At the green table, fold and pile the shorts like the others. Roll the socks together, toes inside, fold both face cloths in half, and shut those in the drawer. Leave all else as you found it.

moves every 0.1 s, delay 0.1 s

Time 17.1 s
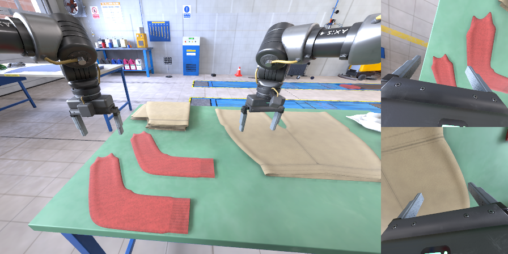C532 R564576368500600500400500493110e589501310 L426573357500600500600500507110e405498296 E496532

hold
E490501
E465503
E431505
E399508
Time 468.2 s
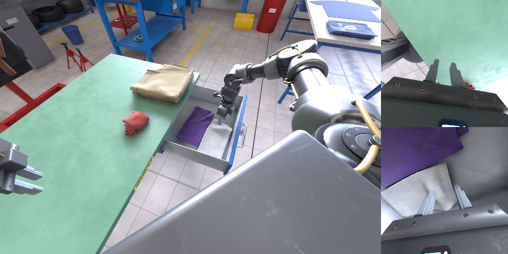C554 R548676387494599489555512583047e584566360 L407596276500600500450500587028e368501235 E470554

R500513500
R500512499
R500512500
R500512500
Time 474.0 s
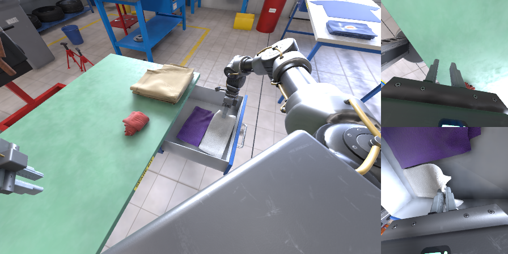C554 R550669390482591463540542582007e570570363 L407597276500600500450500587028e368501235 E470554

R506517512499500501509
R504510509
R502504505502499499521
R502500503503499499500
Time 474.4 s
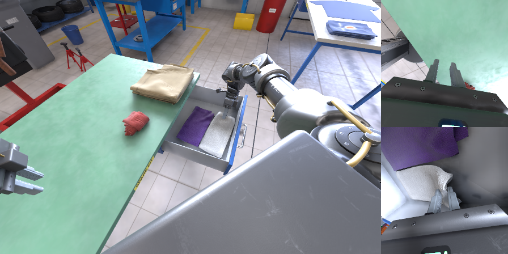C554 R552674394481590461540543581023e562577362 L407597276500600500450500587028e368501235 E470554

R502499502503500499520
R502500503503501498500
R501499503503500498508
R501495503504500498500
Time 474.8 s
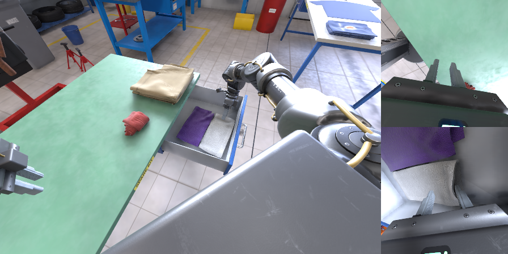C554 R552674396483592465541539583055e564575362 L407597276500600500450500587028e368501235 E470554

R502490503506500497505
R502487503507500497500
R501484502507501497503
R497480498505506496500
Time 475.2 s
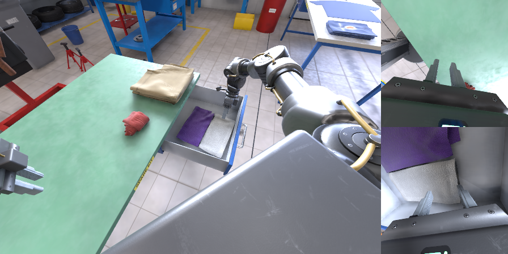C554 R553670397487595473542530586063e574568363 L407597276500600500450500587028e368501235 E470554

R494474494505512495504
R492472492504515494500
R492471491504516494503
R492472490504516494500
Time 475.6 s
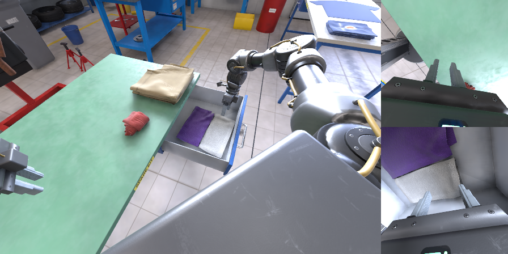C554 R550660395490598482558520579070e585560361 L407597276500600500450500587028e368501235 E470554

R492473490504516494500
R491480491503517495500
R490487491502518497505
R489491491502518497500
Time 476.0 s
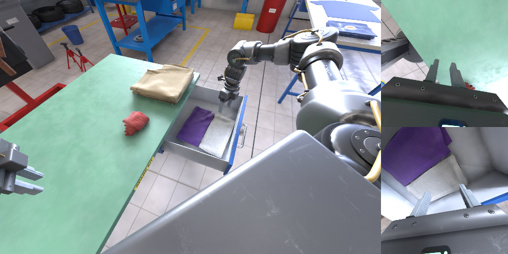C554 R547650391494599489576511564075e590555359 L407597276500600500450500587028e368501235 E470554

R490491491502518497500
R490491491502518497500
R490491491502518497505
R489491491502518497500
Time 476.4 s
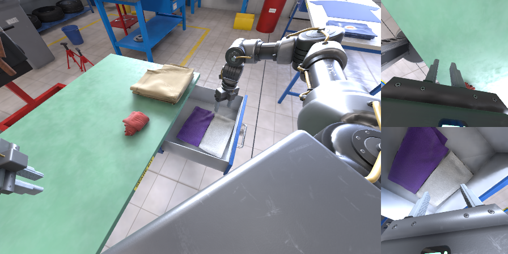C554 R543647387496600494590506542080e591555359 L407597276500600500450500587028e368501235 E470554

R490492491502516498500e496491502 Le500500500
R494495494502511499500
R498497498501504499500
hold
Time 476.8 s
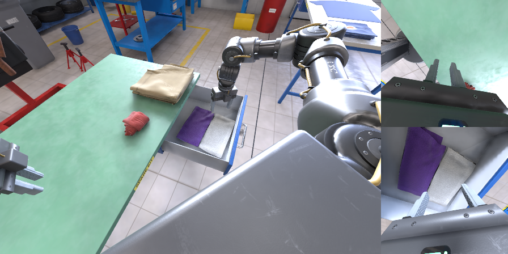C554 R540644384498600498597502524080e590552359 L407597276500600500450500587028e368501235 E470554

hold
R481492492500504501504e490493503
R463482485501507502507e481484506
R453476482502509502500e473481508
